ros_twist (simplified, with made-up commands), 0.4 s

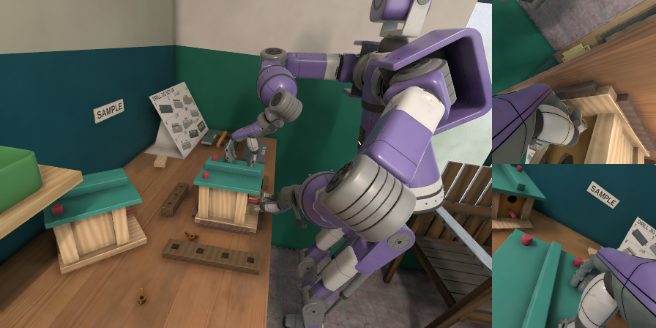R 394 53 163, 1 1 -100, 97 -26 0, 50, tips 15 14 124, 21 79 125, 4 80 125, -12 80 122. L 346 116 63, 98 -12 -14, 18 63 75, 0, tips 35 -65 102, 20 -42 64, 5 -41 63, -10 -38 59. Base. Camera 325 761 516, 6 -89 -45, -99 -13 11

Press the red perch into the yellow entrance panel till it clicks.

right_twist: {linear: {x: 0.000, y: 0.000, z: 0.000}, angular: {x: 0.00, y: 0.00, z: 0.00}}
right_gripper: {position: 0.051}
right_thumb: {thumb_x: 0.000, thumb_y: 0.000, thumb_z: 0.000}
right_index: {index_x: 0.000, index_y: 0.000, index_z: 0.002}
right_middle: {middle_x: 0.000, middle_y: 0.000, middle_z: 0.000}
right_ring: {ring_x: 0.000, ring_y: 0.000, ring_z: 0.000}
left_twist: {linear: {x: 0.029, y: 0.003, z: 0.003}, angular: {x: 0.01, y: 0.00, z: 0.02}}
left_gripper: {position: 0.000}
left_thumb: {thumb_x: 0.000, thumb_y: 0.000, thumb_z: 0.000}
left_index: {index_x: 0.000, index_y: 0.000, index_z: 0.000}
left_middle: {middle_x: 0.000, middle_y: 0.003, middle_z: 0.002}
left_ring: {ring_x: 0.000, ring_y: 0.000, ring_z: 0.000}
cmd_vel: {linear: {x: 0.000, y: 0.000}, angular: {z: 0.000}}
